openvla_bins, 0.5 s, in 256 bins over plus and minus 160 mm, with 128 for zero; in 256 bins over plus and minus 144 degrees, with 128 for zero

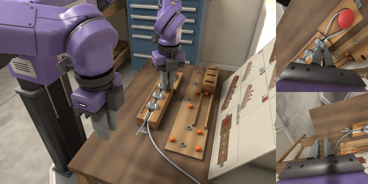R -68 80 446, 5 80 60, 43 -56 71, 18. L 100 -26 708, 5 80 60, 98 -16 13, 12. Base. Camera 472, -5 -80 -60

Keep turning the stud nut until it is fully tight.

128 128 128 128 128 128 48 134 126 130 126 95 103 74 128 128 128
